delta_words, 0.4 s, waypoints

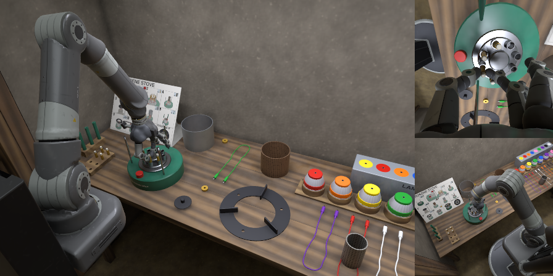R -314 832 1058, 1 100 3, 48 -4 88, 7, tips 0 -17 176, 30 95 176, 0 12 178, -30 94 176. Base. Camera 1764, -5 58 81, 100 8 0

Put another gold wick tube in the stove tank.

R down 4 tipaway 0 close 7t500508497i500500500m500487495r500500500
